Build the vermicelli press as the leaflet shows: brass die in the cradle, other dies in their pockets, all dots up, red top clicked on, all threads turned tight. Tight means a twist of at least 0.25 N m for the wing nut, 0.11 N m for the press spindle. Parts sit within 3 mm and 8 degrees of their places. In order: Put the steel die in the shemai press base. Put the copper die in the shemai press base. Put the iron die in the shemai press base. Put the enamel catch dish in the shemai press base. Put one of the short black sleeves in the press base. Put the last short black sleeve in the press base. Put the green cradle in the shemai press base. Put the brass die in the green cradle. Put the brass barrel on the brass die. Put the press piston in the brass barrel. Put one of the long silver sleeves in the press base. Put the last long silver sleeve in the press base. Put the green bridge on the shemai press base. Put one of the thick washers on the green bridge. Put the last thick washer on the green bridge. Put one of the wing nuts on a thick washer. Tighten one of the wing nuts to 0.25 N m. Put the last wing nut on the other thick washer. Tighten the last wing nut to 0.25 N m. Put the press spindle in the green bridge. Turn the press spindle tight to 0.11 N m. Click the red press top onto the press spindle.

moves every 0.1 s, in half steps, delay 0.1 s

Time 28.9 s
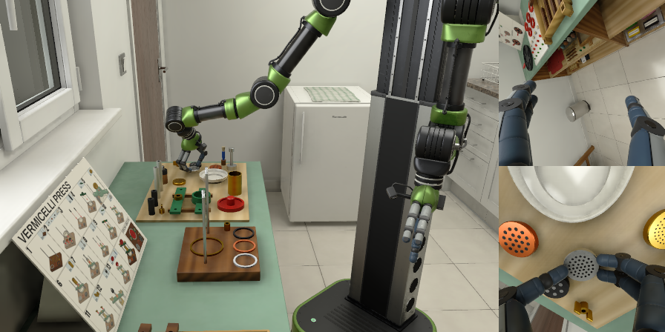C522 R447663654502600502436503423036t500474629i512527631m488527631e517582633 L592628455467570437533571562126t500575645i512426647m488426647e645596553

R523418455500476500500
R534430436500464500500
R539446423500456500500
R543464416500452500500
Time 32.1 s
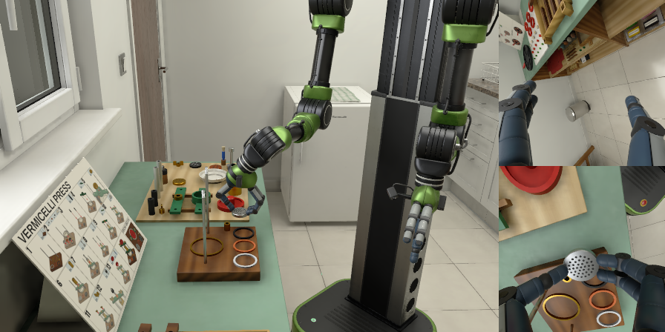C522 R497652538497600501599503486036t500474629i512527631m488527631e557594610 L592628455467570437533571562126t500575645i512426647m488426647e645596553

R520502403498452499500
R518502402498452499500
R516504403499452502500
R514504402497452501500
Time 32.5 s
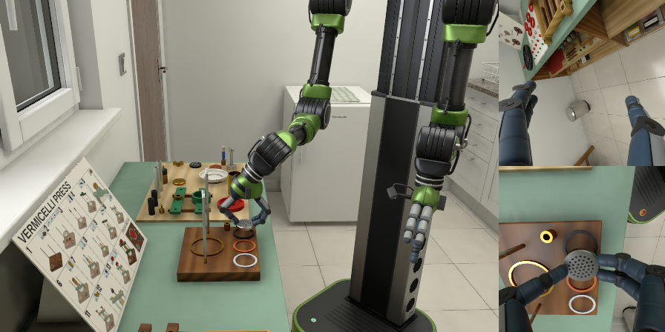C522 R500653521498600501599502514036t500474629i512527631m488527631e555592601 L592628455467570437533571562126t500575645i512426647m488426647e645596553

R510504402497454501500
R501504397498464499500
R494506398498476499500
R488510415
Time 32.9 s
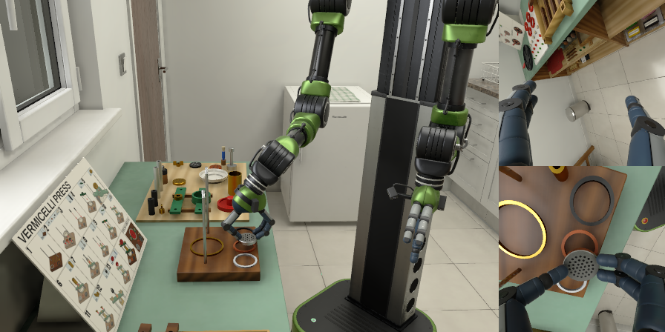C522 R502654503497600500592502540036t500474629i512527631m488527631e552587590 L592628455467570437533571562126t500575645i512426647m488426647e645596553

R490514441
R494512469
hold
hold
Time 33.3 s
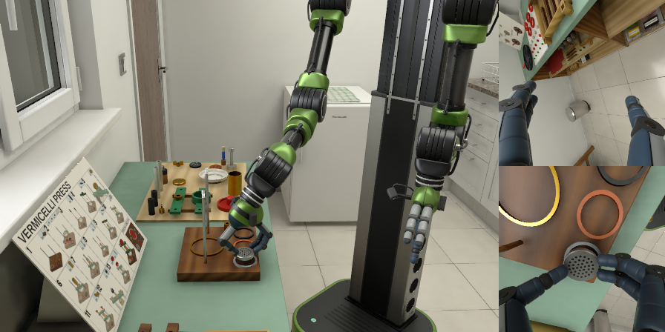C522 R500657491498600500590502545036t500474629i512527631m488527631e547578577 L592628455467570437533571562126t500575645i512426647m488426647e645596553

hold
hold
hold
hold
hold
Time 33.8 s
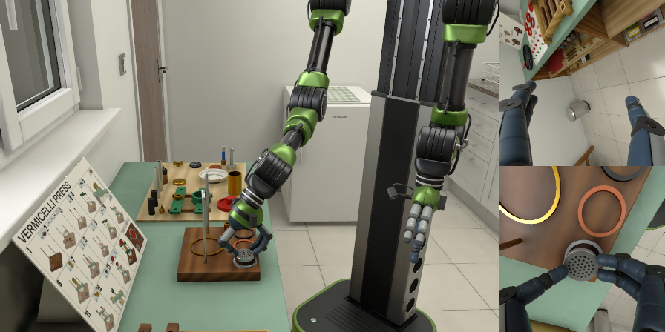C522 R500657491498600499590502544036t500474629i512527631m488527631e547578577 L592628455467570437533571562126t500575645i512426647m488426647e645596553

R498498503
hold
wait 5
R503502506
R505508507501500503500
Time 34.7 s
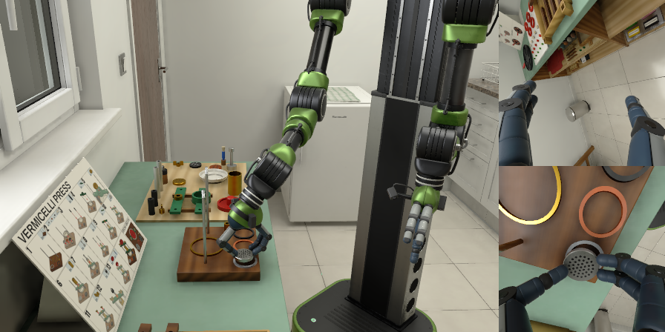C522 R499657491498600499590502544036t500474629i512527631m488527631e547578577 L592628455467570437533571562126t500575645i512426647m488426647e645596553

R507512508
R504514505
R502512504
R501510503
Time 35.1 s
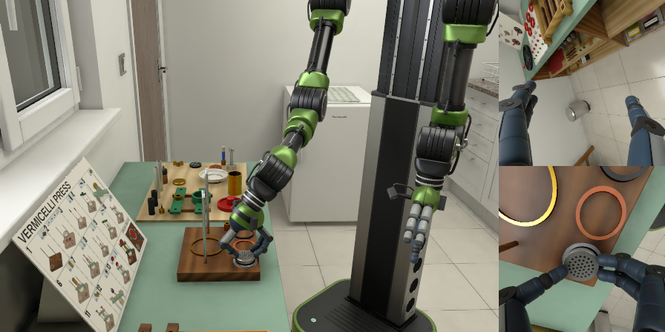C522 R500659492497600500590503544036t500474629i512527631m488527631e548578577 L592628455467570437533571562126t500575645i512426647m488426647e645596553

R501506503
hold
hold
hold
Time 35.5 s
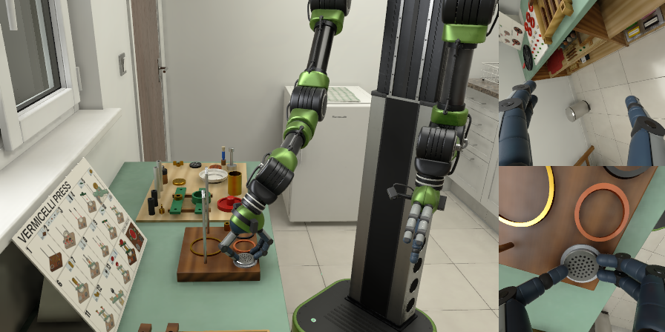C522 R500661492497600500590503544036t500474629i512527631m488527631e547578576 L592628455467570437533571562126t500575645i512426647m488426647e645596553

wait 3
Rt500507498i500494498m500494498
R501494503t500499500i500499500m500499500
R501480503t500498500i500502500m500502500
R501462507t500497500i500503500m500503500
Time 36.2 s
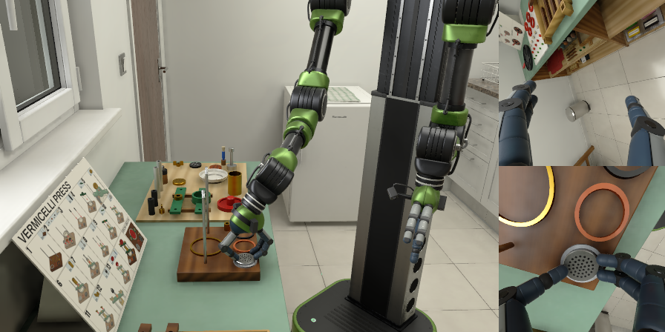C522 R500661492497600500590503544037t500473629i512527631m488527631e547578576 L592628455467570437533571562126t500575645i512426647m488426647e645596553

R498440529500504500500t500495500i500506500m500506500
R494428559500510500500t500492506i500508505m500508505
R492432592500516500500t500493506
R489448618501522498500
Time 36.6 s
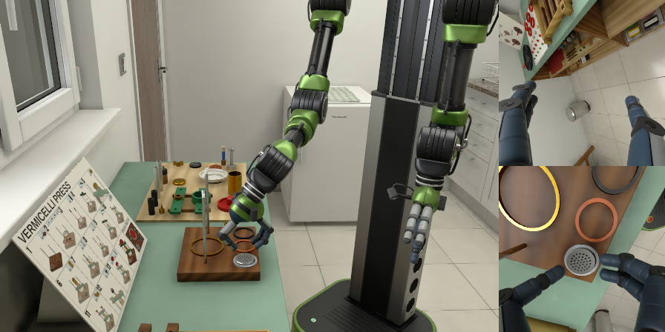C522 R500652495496600499590504542047t500468630i512532632m488532632e549582582 L592628455467570437533571562126t500575645i512426647m488426647e645596553

R489466634501526498500
R487480640501528498500
R487488640500528500500
R487494640500528500500
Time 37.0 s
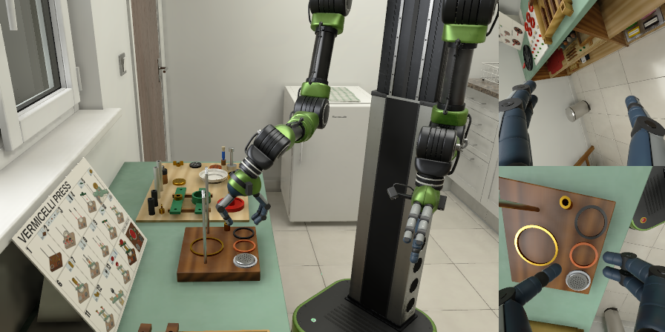C522 R498645516497600499595503530056t500463635i512536636m488536636e553591599 L593628455466570437533571562126t500575645i512426647m488426647e645596553

R486496642500528500500
R486496642503528499500
R486494642503528499500
R486494639503526499500
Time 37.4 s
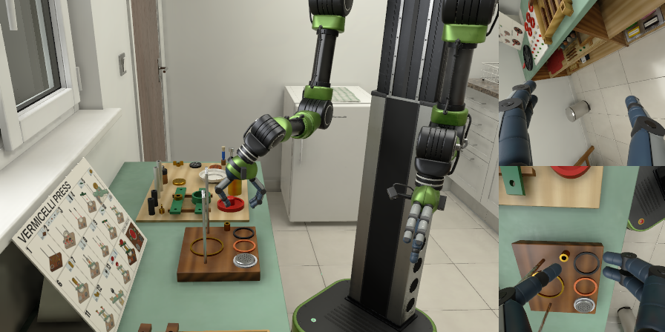C522 R496644539497600499599503514056t500463635i512536636m488536636e559595616 L592628455466570437533571562126t500575645i512426647m488426647e645596553

R484496638502526501500
R484496638502526501500
R481496639502528501500
R480494638500528500500
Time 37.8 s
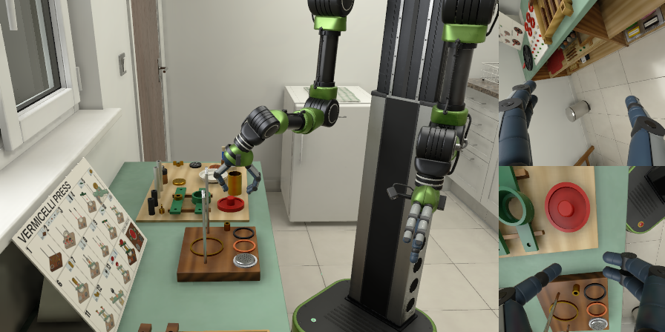C522 R493644563497600500600503498056t500463635i512536636m488536636e567597629 L592628455467570437533571562126t500575645i512426647m488426647e645596553

R476494636500528500500
R474494635502528501500
R472496636502526501500
R472496636502526501500
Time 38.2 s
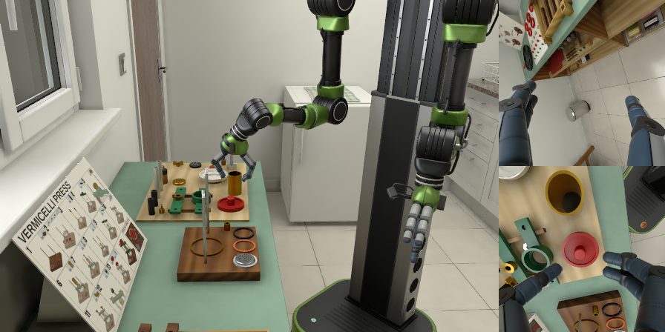C522 R489643586498600500598502482056t500463635i512536636m488536636e575596635 L592628455467570437533571562126t500575645i512426647m488426647e645596553

R469496636502526501500
R465494634502528501500
R464494636502528501500
R464494636502528501500
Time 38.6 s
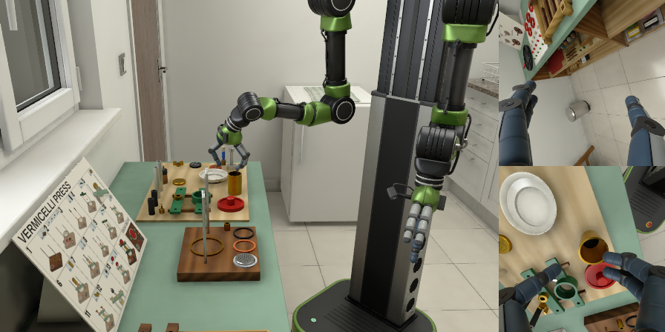C522 R484642609498600500594502467056t500463635i512536636m488536636e581596635 L592628455467570437533571562126t500575645i512426647m488426647e645596553

R463494635502528501500
R463496635502526501500
R463502635502526501500
R464510633502526501500
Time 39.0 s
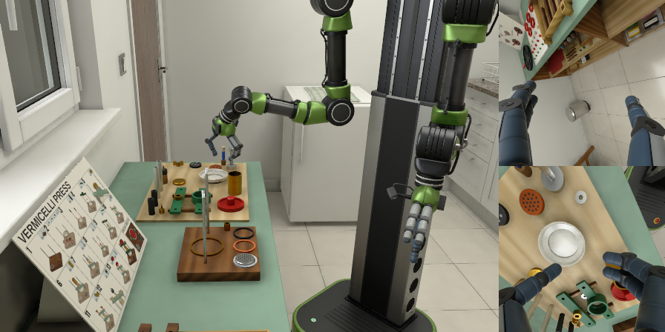C522 R478641631498600500587502452056t500463635i512536636m488536636e580596630 L592628455467570437533571562126t500575645i512426647m488426647e645596553

R466526630503528499500
R466544621503526499500
R471568601502522501500
R480584576502516501500
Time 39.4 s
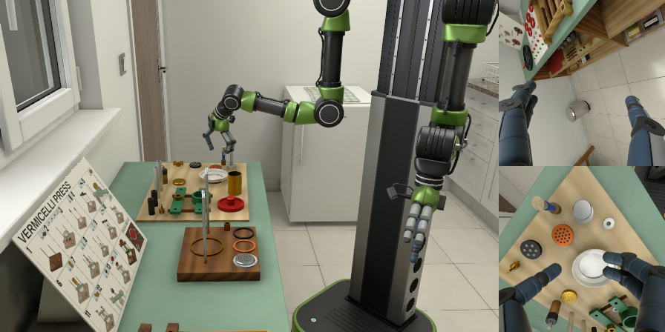C522 R472645653499600501579502439056t500463635i512536636m488536636e571597629 L592628455467570437533571562126t500575645i512426647m488426647e645596553

R488580546
R493562524
R500536509
hold
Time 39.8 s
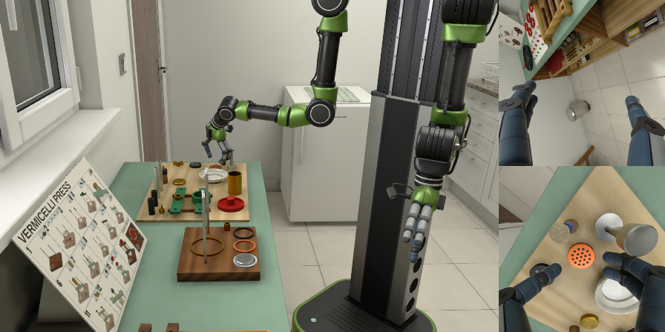C522 R469658663499600501574502433056t500463635i512536636m488536636e566597630 L592628455467570437533571562126t500575645i512426647m488426647e645596553

hold
hold
hold
hold
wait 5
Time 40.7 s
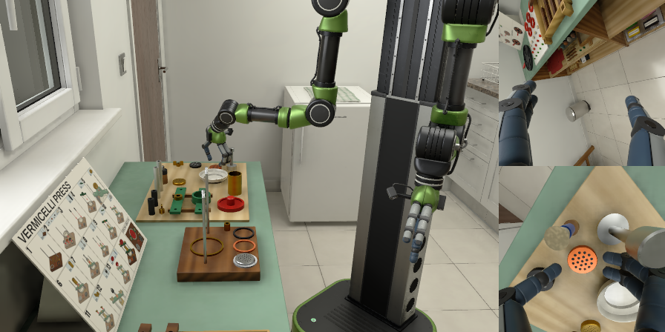C522 R469660664498600502574502433056t500463635i512536636m488536636e566597630 L592628455467570437533571562126t500575645i512426647m488426647e645596553

hold
R501510498
R499522497
R498530499
R498528499
R498518499
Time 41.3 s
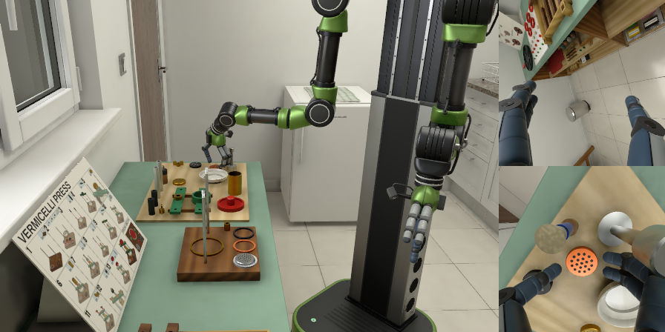C522 R469663663499600502574502433056t500463635i512536636m488536636e566597630 L592628455467570437533571562126t500575645i512426647m488426647e645596553

hold
hold
hold
R502500501t500504495i500496495m500496495
R502502501i500495495m500495495
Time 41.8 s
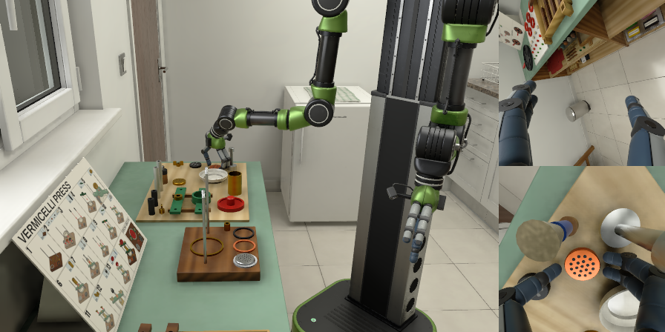C522 R468666663498600502574502433055t500464635i512536636m488536636e565597630 L592628455467570437533571562126t500575645i512426647m488426647e645596553

Rt500504496i500495496m500495496
Rt500504498i500496498m500496498
Rt500504499i500496499m500496499
Rt500505500i500495500m500495500
Rt500505500i500495500m500495500
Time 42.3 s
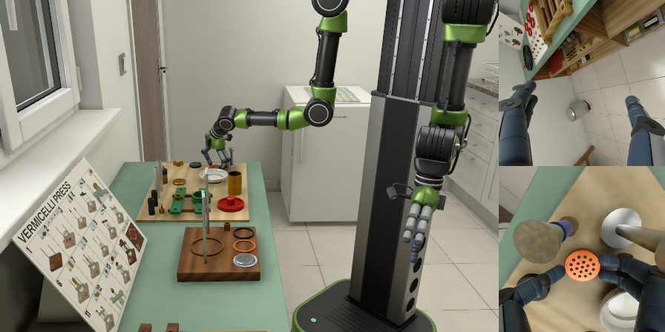C522 R468666663498600502574502433041t500471629i512529631m488529631e565597630 L592628455467570437533571562126t500575645i512426647m488426647e645596553

Rt500505500i500498500m500501500
Rt500504498i500497498m500497498
hold
Rt500505498i500494498m500494499
Rt500506498m500494499
hold
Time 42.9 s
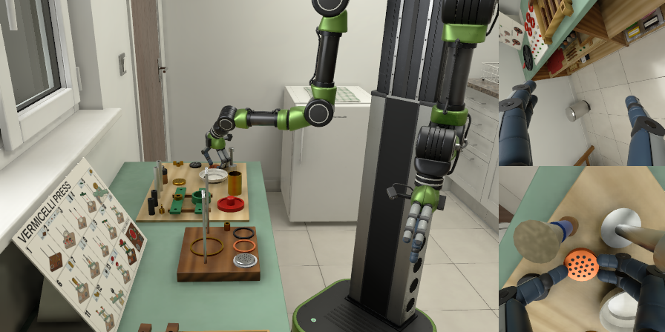C522 R468666663498600502574503433037t500473629i512527631m488527631e565597630 L592628455467570437533571562126t500575645i512426647m488426647e645596553

Rt500507497i500494498m500494498
hold
Rt500509497i500493498m500493498
hold
Rt500510496i500492497m500492497
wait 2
R502492501t500511495i500491497m500491497
R503482499
R500464491t500513494i500490496m500490496
R499448474502496501500
R497440441502488501500
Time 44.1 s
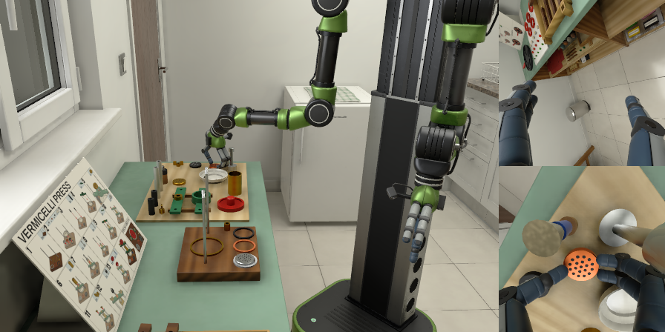C522 R468664663498600502574502433036t500473629i512527631m488527631e566597630 L592628455467570437533571562126t500575645i512426647m488426647e645596553

R494442409500478500500t500514493i500488495m500488495
R493454383500470500500
R492466372498468499500
R491478366497466501500
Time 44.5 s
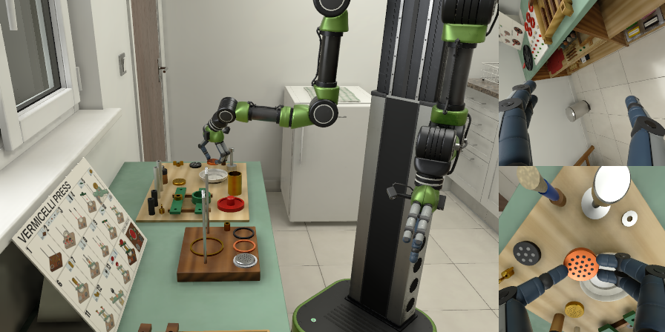C522 R467654649498600503581503441036t500473629i512527631m488527631e568597629 L592628455467570437533571562126t500575645i512426647m488426647e645596553

R490486363497466501500
R490490363497466501500
R489492361498466499500
R494492361498466499500
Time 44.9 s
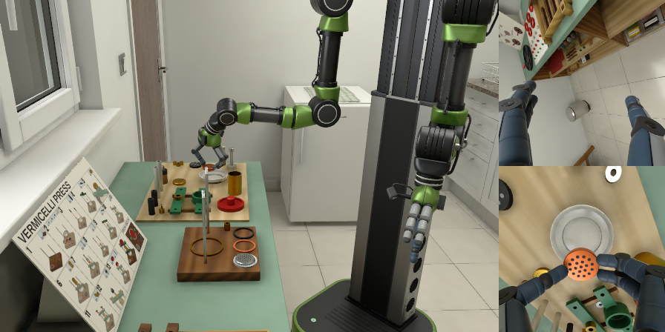C522 R465652626497600502591503458036t500473629i512527631m488527631e568597629 L592628455467570437533571562126t500575645i512426647m488426647e645596553

R498492361498466499500
R507492362497466501500
R516492362497466501500
R527492363497466501500
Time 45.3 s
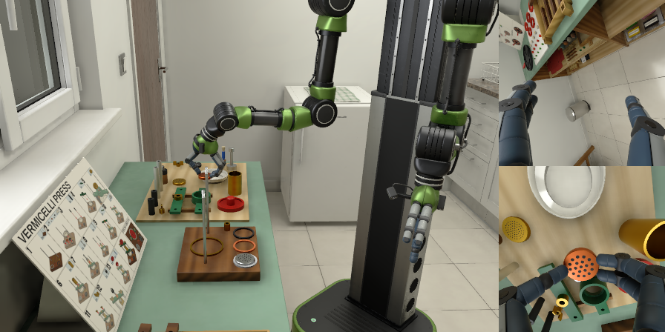C522 R464651603498600501597503477036t500473629i512527631m488527631e564597628 L592628455467570437533571562126t500575645i512426647m488426647e645596553

R535492366498466499500
R544492369498466499500
R554492372498466499500
R563492377498466499500
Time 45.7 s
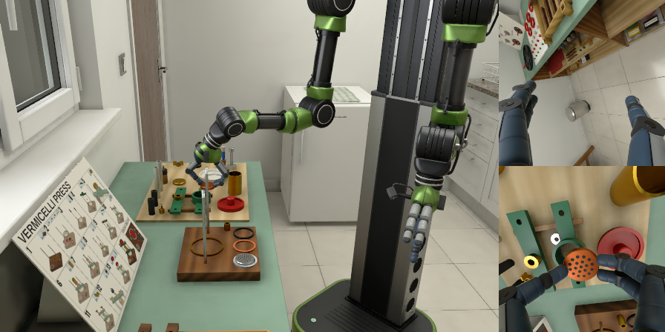C522 R469650580497600501600503497036t500473629i512527631m488527631e561596625 L592628455467570437533571562126t500575645i512426647m488426647e645596553

R570492381498466499500
R575494384498466499500
R577494385498466499500
R578492383498468499500
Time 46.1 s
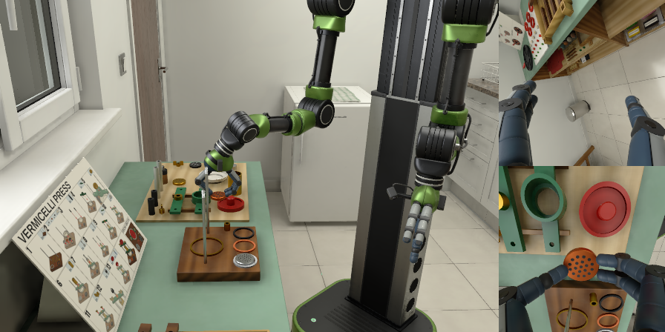C522 R480649559497600500599502517036t500473629i512527631m488527631e560596622 L592628455467570437533571562126t500575645i512426647m488426647e645596553

R576492382497468501500
R574492381498466499500
R570494381498466499500
R558494377498470499500
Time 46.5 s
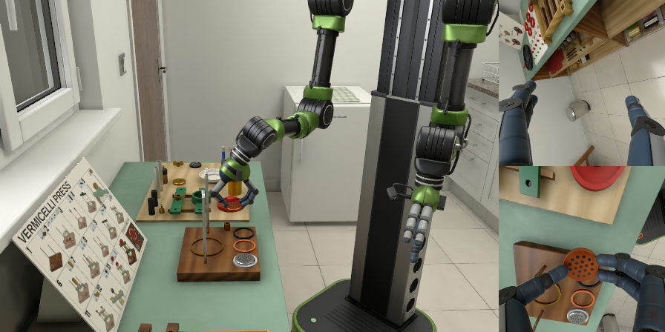C522 R493648539497600500593503536036t500473629i512527631m488527631e559595617 L592628455467570437533571562126t500575645i512426647m488426647e645596553

R545500376498476499500
R524518385
R504538403
R495548435
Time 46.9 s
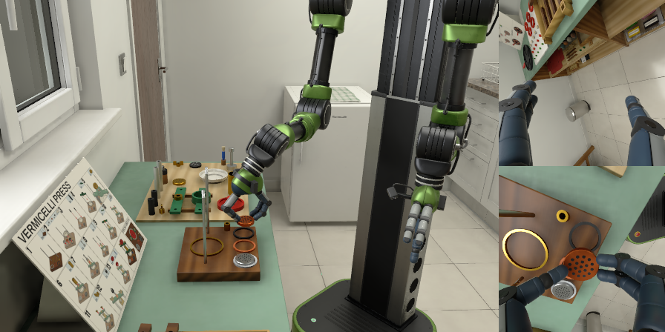C522 R501649518498600499587502549036t500473629i512527631m488527631e555592604 L592628455467570437533571562126t500575645i512426647m488426647e645596553

R494546467
R497530489
hold
hold
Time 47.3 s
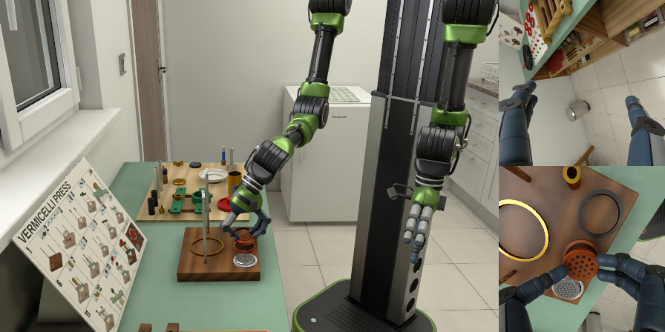C522 R500657509498600499587502550036t500473629i512527631m488527631e552589596 L592628455467570437533571562126t500575645i512426647m488426647e645596553

hold
hold
hold
hold
hold
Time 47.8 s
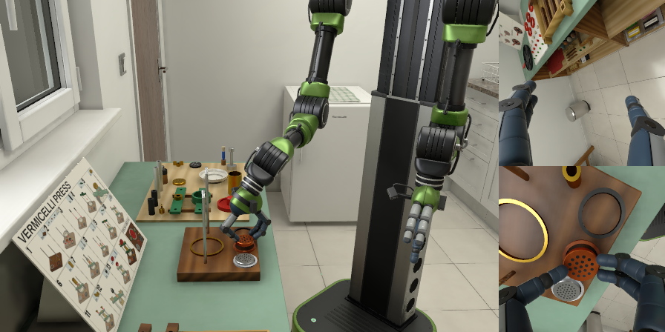C522 R500657509498600499587502550036t500473629i512527631m488527631e552589596 L592628455467570437533571562126t500575645i512426647m488426647e645596553

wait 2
R501506503
R501516503
R501520503502500501500
R499516502
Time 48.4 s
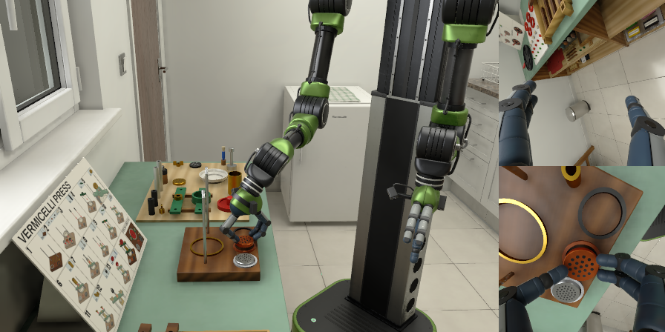C522 R500658509498600499587502550036t500473629i512527631m488527631e552589596 L592628455467570437533571562126t500575645i512426647m488426647e645596553

R499510502
hold
hold
hold
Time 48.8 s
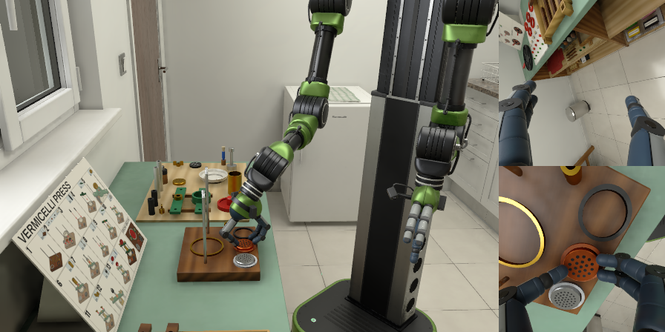C522 R499661509498600500587502550036t500473629i512527631m488527631e552589595 L592628455467570437533571562126t500575645i512426647m488426647e645596553

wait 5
Rt500508497i500494498m500494498
R501494503t500501500i500499500m500499500
R501478503t500498500i500502500m500502500
R503460506t500497500i500503500m500503500
R507438525t500493501i500507501m500507502
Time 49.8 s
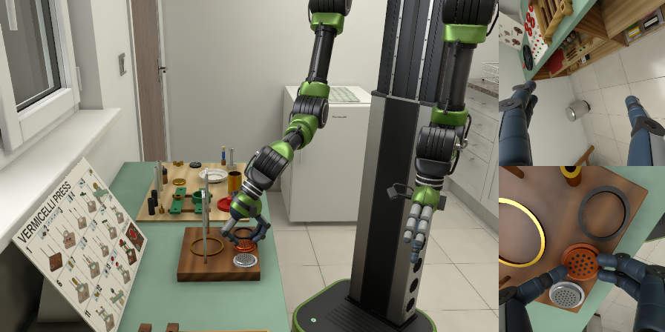C522 R499659509498600500587502550038t500473629i512527631m488528631e552589595 L592628455467570437533571562126t500575645i512426647m488426647e645596553

R509426549t500491505i500508505m500508505
R501438583500504500500
R493464611500508500500t500496504
R472488627500518500500
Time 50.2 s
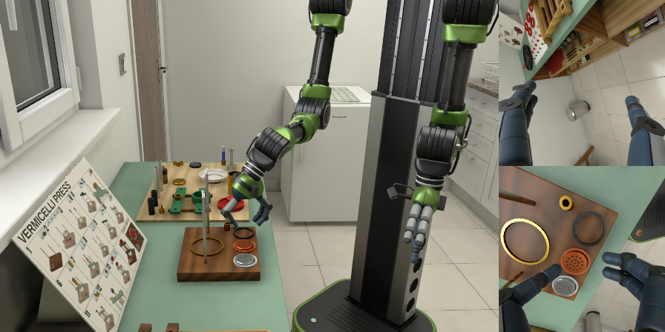C522 R500648518497600499587503549055t500464634i512536636m488536635e555592603 L593628455466570437533571562126t500575645i512426647m488426647e645596553

R457498629500528500500
R442502628500534500500
R435504624500534500500
R431506622502534501500
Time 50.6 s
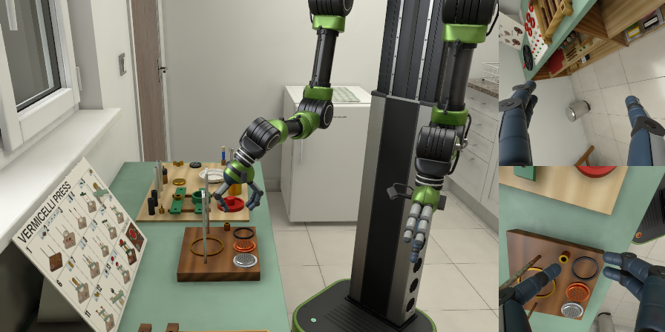C522 R493648539498600499594503535056t500463635i512536636m488536636e559595616 L592628455467570437533571562126t500575645i512426647m488426647e645596553

R428506620502536501500
R428508620502536501500
R428506620502536501500
R431506622502534501500
